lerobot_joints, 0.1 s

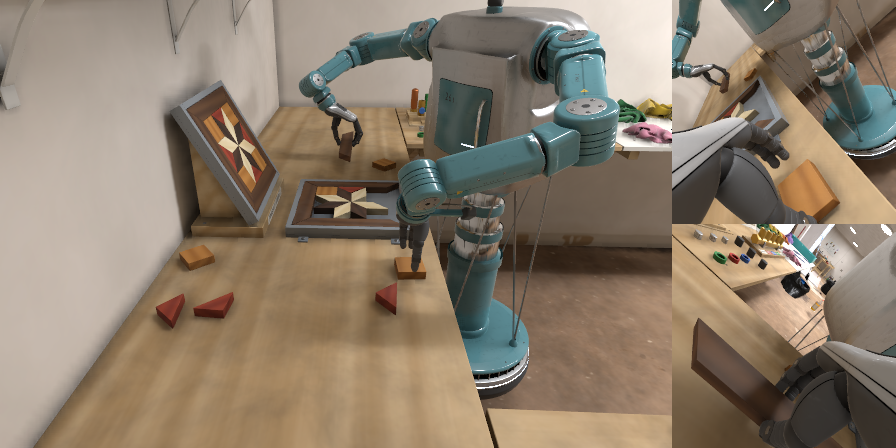R joints 45 81 -58 108 108 -95 -124, 271 -394 71, -3 1 -100, -85 52 3, 34, tips 15 23 124, 21 71 125, 4 72 125. L joints 78 48 -87 71 119 -79 -101, 473 272 45, -1 0 -100, 44 90 0, 69, tips 15 -5 125, 22 -88 126, 4 -88 125. Torso joints 297. Base. Camera 959 889 519, -40 -79 -47, -89 45 0
{"right_j1.pos": 45.0, "right_j2.pos": 80.8, "right_j3.pos": -57.7, "right_j4.pos": 108.5, "right_j5.pos": 108.4, "right_j6.pos": -95.3, "right_j7.pos": -124.1, "right_grip.pos": 36, "right_thumb_x.pos": 15.2, "right_thumb_y.pos": 22.6, "right_thumb_z.pos": 124.1, "right_index_x.pos": 21.3, "right_index_y.pos": 71.4, "right_index_z.pos": 125.3, "right_middle_x.pos": 4.1, "right_middle_y.pos": 72.2, "right_middle_z.pos": 125.3, "left_j1.pos": 77.5, "left_j2.pos": 47.7, "left_j3.pos": -87.2, "left_j4.pos": 71.3, "left_j5.pos": 118.9, "left_j6.pos": -78.7, "left_j7.pos": -100.9, "left_grip.pos": 72, "left_thumb_x.pos": 14.5, "left_thumb_y.pos": -4.6, "left_thumb_z.pos": 124.7, "left_index_x.pos": 21.6, "left_index_y.pos": -88.2, "left_index_z.pos": 126.0, "left_middle_x.pos": 4.0, "left_middle_y.pos": -88.3, "left_middle_z.pos": 125.4, "t1.pos": 297.0, "forward.pos": 0.0, "left.pos": 0.0, "turn_left.pos": 0.0}

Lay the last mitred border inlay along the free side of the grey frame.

{"right_j1.pos": 50.0, "right_j2.pos": 73.8, "right_j3.pos": -61.3, "right_j4.pos": 111.9, "right_j5.pos": 108.4, "right_j6.pos": -94.4, "right_j7.pos": -114.0, "right_grip.pos": 20, "right_thumb_x.pos": 16.5, "right_thumb_y.pos": 40.8, "right_thumb_z.pos": 119.9, "right_index_x.pos": 20.3, "right_index_y.pos": 59.4, "right_index_z.pos": 123.0, "right_middle_x.pos": 4.2, "right_middle_y.pos": 66.2, "right_middle_z.pos": 123.8, "left_j1.pos": 77.5, "left_j2.pos": 47.7, "left_j3.pos": -87.3, "left_j4.pos": 71.3, "left_j5.pos": 118.8, "left_j6.pos": -78.6, "left_j7.pos": -100.8, "left_grip.pos": 72, "left_thumb_x.pos": 14.6, "left_thumb_y.pos": -4.7, "left_thumb_z.pos": 124.8, "left_index_x.pos": 21.6, "left_index_y.pos": -88.4, "left_index_z.pos": 126.0, "left_middle_x.pos": 4.0, "left_middle_y.pos": -88.6, "left_middle_z.pos": 125.4, "t1.pos": 297.4, "forward.pos": 0.1, "left.pos": 0.2, "turn_left.pos": 0.0}
